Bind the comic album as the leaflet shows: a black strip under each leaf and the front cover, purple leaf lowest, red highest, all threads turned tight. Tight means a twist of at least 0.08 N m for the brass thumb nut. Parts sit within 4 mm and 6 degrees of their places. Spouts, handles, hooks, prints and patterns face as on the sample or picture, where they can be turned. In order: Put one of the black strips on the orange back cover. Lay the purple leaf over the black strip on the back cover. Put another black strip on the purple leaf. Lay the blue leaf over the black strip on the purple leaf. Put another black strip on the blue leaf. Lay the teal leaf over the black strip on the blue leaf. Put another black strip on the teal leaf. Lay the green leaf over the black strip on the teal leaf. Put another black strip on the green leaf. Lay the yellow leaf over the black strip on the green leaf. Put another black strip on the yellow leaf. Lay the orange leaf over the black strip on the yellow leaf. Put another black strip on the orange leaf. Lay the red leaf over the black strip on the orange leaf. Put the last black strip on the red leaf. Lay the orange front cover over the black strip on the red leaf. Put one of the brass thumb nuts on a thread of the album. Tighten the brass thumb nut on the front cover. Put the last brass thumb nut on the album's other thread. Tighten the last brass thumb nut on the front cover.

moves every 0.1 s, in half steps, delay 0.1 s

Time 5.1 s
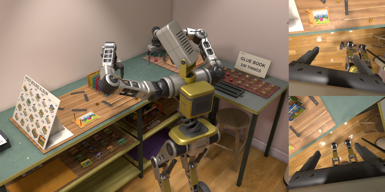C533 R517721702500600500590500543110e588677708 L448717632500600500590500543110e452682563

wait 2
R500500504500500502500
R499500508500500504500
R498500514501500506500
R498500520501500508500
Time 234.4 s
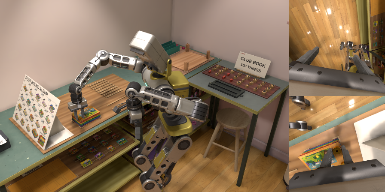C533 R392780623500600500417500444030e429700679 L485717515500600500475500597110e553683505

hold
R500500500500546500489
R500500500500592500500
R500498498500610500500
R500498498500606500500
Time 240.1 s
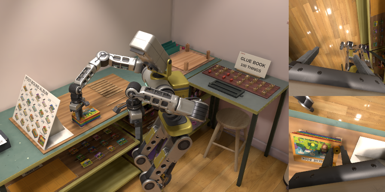C533 R392780622500600500455500411023e428702681 L485717515500600500475500597110e553683505

R500502500502612500500
R500502500502612498500
R500502500500612500500
R500502500500606500500
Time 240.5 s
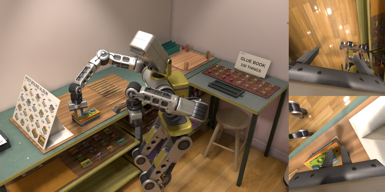C533 R392780622500600500404500474023e429698679 L485717515500600500475500597110e553683505

R500502500500566500500
R500502500500524500500
hold
hold
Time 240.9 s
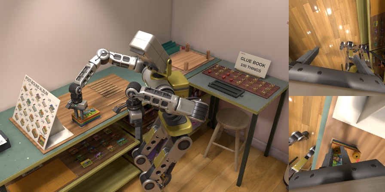C533 R392780622500600500403500524023e430697678 L485717515500600500475500597110e553683505

R500502500500454500510
R500502500500408500507
R500500500500388500500
R498498500500388500500
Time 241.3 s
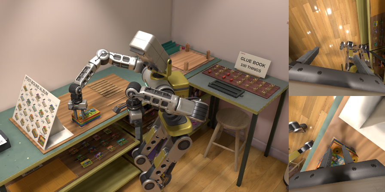C533 R392780622500600500400500491030e429698678 L485717515500600500475500597110e553683505

R498498500500388500500
R500500500500388500500
R500500500500388500500
R500500500500388500500e500506504
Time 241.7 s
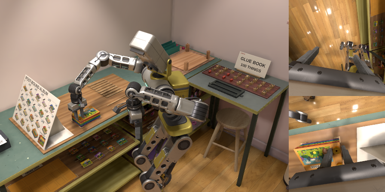C533 R392780622500600500440500420030e428702680 L485717515500600500475500597110e553683505

R500500500498388500500
R500500500498388500500
R500500500500388500500
R500500500500388502500
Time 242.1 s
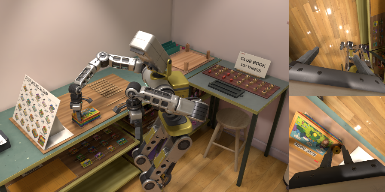C533 R392780622500600500519500402030e428704681 L485717515500600500475500597110e553683505

R500500500500388500500
R500500500500388500500
R500500500500388500500e500504502
R500500500500388500500
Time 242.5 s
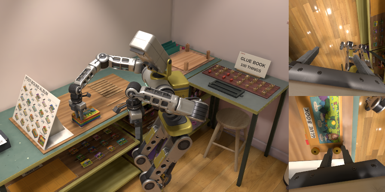C533 R392780622500600500585500448030e428707682 L485717515500600500475500597110e553683504

R500500500500388500500
R500502500498388500500
R500500500498388500500
R500500500500388500500
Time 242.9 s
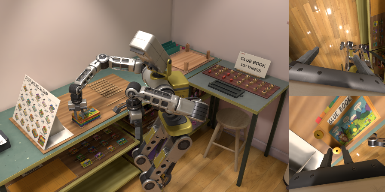C533 R392780622500600500596500528030e428708683 L485717515500600500475500597110e553683504

R500500500500388500500e500502500
R500500500500388500500
R498498500500388500500
R500500500500388500500
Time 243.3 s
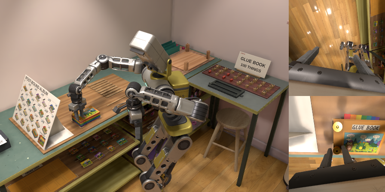C533 R392780622500600500544500590030e428709683 L485717515500600500475500597110e553683504

R500500500500388500500
R500502500500394500500
R500500500500432500500
R500500500500480500489
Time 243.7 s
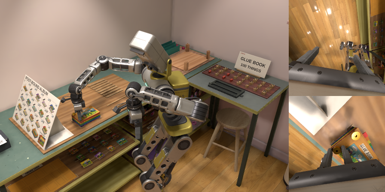C533 R392780622500600500464500593030e428711684 L485717515500600500475500597110e553683505

R500500500500540500500e500492498
R500500500500586500500
R500500500500608500500
R500500500500612500500
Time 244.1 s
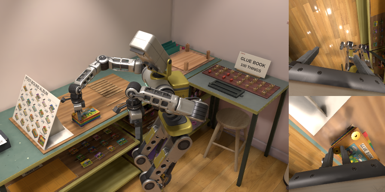C533 R392780622500600500484500599023e428711684 L485717515500600500475500597110e553683504

R500500500500612500494
R500500500500612500500e500486496
R500500500500612500500
R500500500500612500500
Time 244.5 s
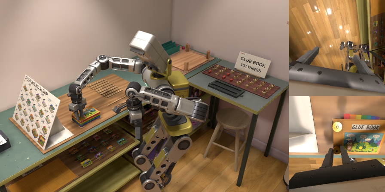C533 R392780623500600500562500578023e428709683 L485717515500600500475500597110e553683504

R500500498500614500500
R500500498500614500500
R500500498500612500500
R500500498500612498500
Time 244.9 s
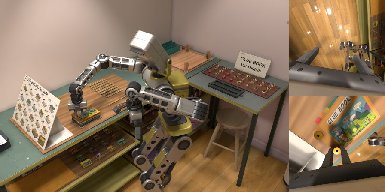C533 R392780623500600500600500506023e428708683 L485717515500600500475500597110e553683504

R500500498500612498500e502488496
R500500500500612500500
R500500500500612500500
R500500500500612500500
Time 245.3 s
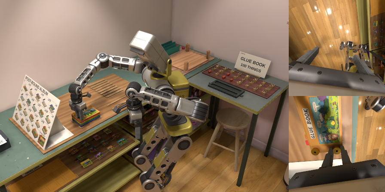C533 R392780622500600500572500430023e428706682 L485717515500600500475500597110e553683505

R498500500500612500500
R498500500500612500500e501486492
R498500500500612500500
R498500500500612500500
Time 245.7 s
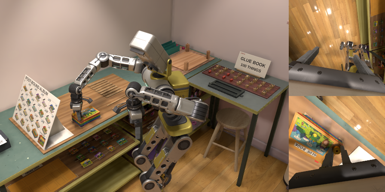C533 R392780622500600500496500400023e428703681 L485717515500600500475500597110e553683505

R500500500500612500500
R500502500502612500500
R500502500502614498500e503484488
R500502500500614498500
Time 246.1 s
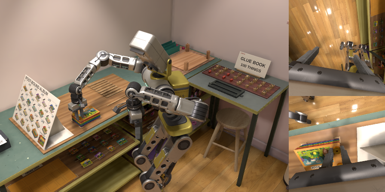C533 R392780622500600500424500435023e429701680 L485717515500600500475500597110e553683504

R500502500500612500500
R500502500500604500500
R500500500500566500500
hold
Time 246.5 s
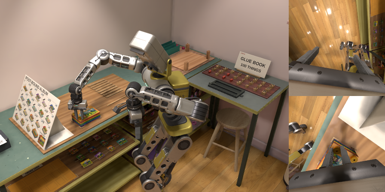C533 R392780622500600500401500511023e429698678 L485717515500600500475500597110e553683504

hold
R500500500500500500500
hold
R500500500500492500510
R500500500500454500507
